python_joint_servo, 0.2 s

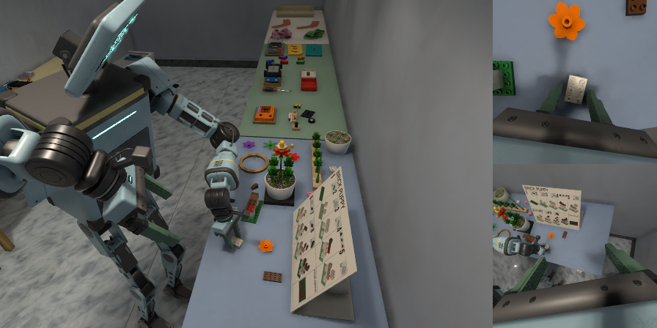R joints -16 142 35 88 -31 55 -24, 529 -245 1322, 40 41 -82, 71 -70 0, 110. L joints 60 24 -81 94 -140 81 71, 444 88 803, 24 1 -97, 1 -100 -1, 47. Torso joints 507. Base. Camera 855 -510 1753, -39 67 -63, 88 47 -3
right.servo_j([-0.287, 2.479, 0.602, 1.543, -0.542, 0.964, -0.427])
right.gripper.move(0.110)
left.servo_j([1.054, 0.414, -1.406, 1.633, -2.440, 1.407, 1.232])
left.gripper.move(0.047)
torso.move(0.507)
base.move(0.000, 0.000, 0.000)

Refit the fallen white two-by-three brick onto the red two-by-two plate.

left.servo_j([1.052, 0.413, -1.407, 1.630, -2.441, 1.404, 1.231])
